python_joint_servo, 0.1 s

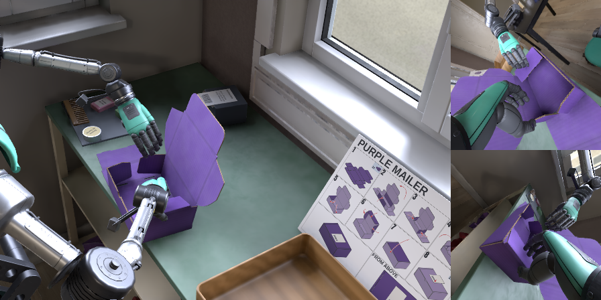R joints 46 54 -73 105 67 -28 -49, 462 -97 81, 43 4 -90, 8 99 8, 33, tips 14 27 124, 19 79 126, 4 70 125, -12 69 121, -27 71 109. L joints 56 43 -67 86 93 -53 -76, 524 110 122, 31 -4 -95, 12 99 0, 40, tips 15 -19 124, 21 -74 125, 4 -74 125, -12 -75 122, -27 -77 110. Torso joints 291. Base. Camera -32 -1057 1141, 45 64 -62, 83 -55 5
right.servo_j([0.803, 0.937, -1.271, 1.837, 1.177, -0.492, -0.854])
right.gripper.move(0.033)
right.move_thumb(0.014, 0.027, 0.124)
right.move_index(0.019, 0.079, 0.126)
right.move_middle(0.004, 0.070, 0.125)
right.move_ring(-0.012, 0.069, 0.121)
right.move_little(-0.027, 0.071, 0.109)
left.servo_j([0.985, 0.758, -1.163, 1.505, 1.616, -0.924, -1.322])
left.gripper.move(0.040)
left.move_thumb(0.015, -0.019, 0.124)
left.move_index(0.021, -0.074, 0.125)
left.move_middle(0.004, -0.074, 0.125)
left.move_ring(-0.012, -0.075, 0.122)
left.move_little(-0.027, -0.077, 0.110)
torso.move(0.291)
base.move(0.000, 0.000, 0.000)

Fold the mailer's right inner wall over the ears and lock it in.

right.servo_j([0.805, 0.931, -1.275, 1.829, 1.165, -0.506, -0.847])
right.gripper.move(0.018)
right.move_thumb(0.016, 0.042, 0.120)
right.move_index(0.020, 0.063, 0.124)
left.servo_j([0.956, 0.730, -1.173, 1.443, 1.627, -0.896, -1.385])
left.gripper.move(0.030)
left.move_thumb(0.015, -0.024, 0.124)
left.move_index(0.021, -0.069, 0.125)
left.move_middle(0.004, -0.069, 0.125)
left.move_ring(-0.012, -0.070, 0.122)
left.move_little(-0.027, -0.073, 0.110)
